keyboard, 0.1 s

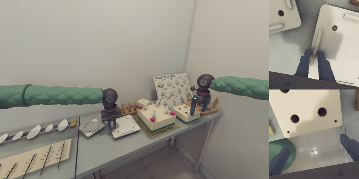R 419 368 567, 0 100 0, 91 0 42, 108. L -136 430 490, -1 100 0, 91 0 42, 18. Base. Head 4 20. Camera 468, 0 35 94, 100 0 0

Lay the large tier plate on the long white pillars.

L> x18
